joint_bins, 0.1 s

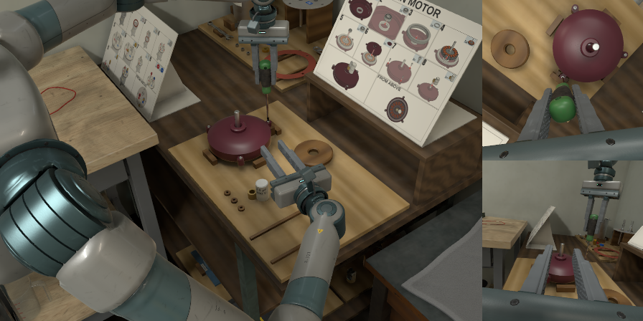R joints 27 23 -44 88 -59 43 -85, 600 61 201, 16 99 0, 99 -16 -1, 34. L joints 86 33 -98 60 -85 81 -106, 752 314 208, -4 -3 -100, -74 67 0, 33. Torso joints 842. Base. Camera 50 -782 1055, 36 66 -66, 84 -54 -8

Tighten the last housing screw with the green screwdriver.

128 128 128 128 128 128 128 67 128 129 127 131 126 127 86 1 128 128 128 128
